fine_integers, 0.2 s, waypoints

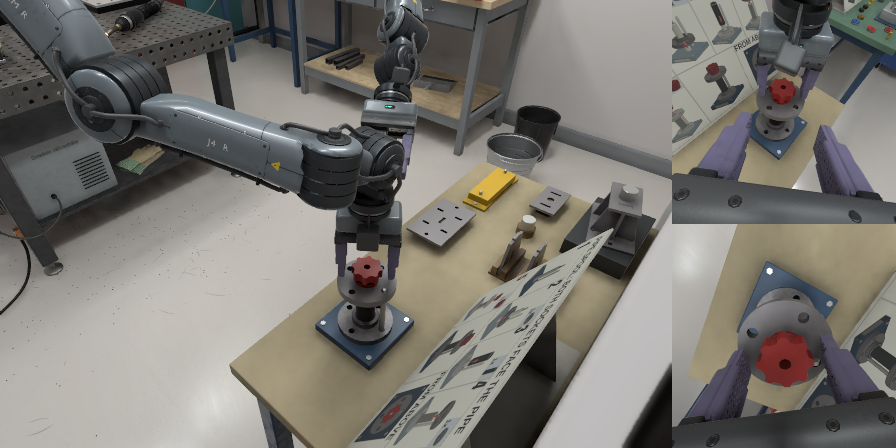R 482 11 158, 0 0 -100, 79 61 -1, 70. L 405 139 254, 44 -73 -53, -86 -51 0, 62. Base. Camera 807 -398 689, -53 55 -64, 73 68 -1
48175,1126,15780,-13773,-28199,64,6978,40481,13906,25355,20830,-11836,11552,6217,0,0,0

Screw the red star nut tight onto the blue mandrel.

47445,443,19780,-14025,-28701,-1385,6978,40504,13939,25283,20870,-11840,11479,6217,-4,22,-1
